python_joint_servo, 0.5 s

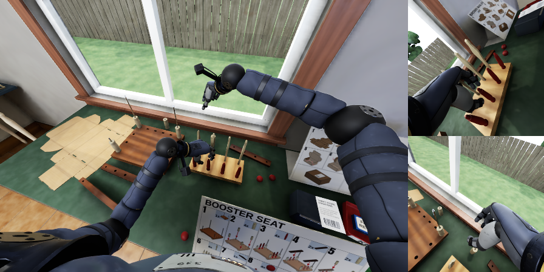R joints 87 16 -84 80 61 -58 71, 645 72 311, -1 38 -92, 99 11 3, 25, tips 15 19 124, 15 74 125, 6 43 74, -10 40 66, -22 39 60. L joints 11 14 -21 117 40 -74 -23, 466 41 130, 13 -19 -97, -56 80 -23, 30, tips 15 -24 125, 24 -69 125, 6 -69 125, -10 -40 66, -21 -39 60. Torso joints 727. Base. Head 7 48. Camera 128 9 677, 66 8 -75, 12 -99 0
right.servo_j([1.525, 0.281, -1.458, 1.404, 1.067, -1.015, 1.241])
right.gripper.move(0.025)
right.move_thumb(0.015, 0.019, 0.124)
right.move_index(0.015, 0.074, 0.125)
right.move_middle(0.006, 0.043, 0.074)
right.move_ring(-0.010, 0.040, 0.066)
right.move_little(-0.022, 0.039, 0.060)
left.servo_j([0.189, 0.241, -0.366, 2.034, 0.694, -1.298, -0.399])
left.gripper.move(0.030)
left.move_thumb(0.015, -0.024, 0.125)
left.move_index(0.024, -0.069, 0.125)
left.move_middle(0.006, -0.069, 0.125)
left.move_ring(-0.010, -0.040, 0.066)
left.move_little(-0.021, -0.039, 0.060)
torso.move(0.727)
base.move(0.000, 0.000, 0.000)
head.move(0.120, 0.846)

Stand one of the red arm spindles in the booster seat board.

right.move_index(0.015, 0.075, 0.125)
right.move_middle(0.006, 0.044, 0.073)
right.move_little(-0.021, 0.039, 0.059)
left.servo_j([0.156, 0.230, -0.393, 1.940, 0.678, -1.190, -0.458])
left.move_index(0.024, -0.070, 0.126)
left.move_middle(0.006, -0.070, 0.125)
head.move(0.121, 0.846)
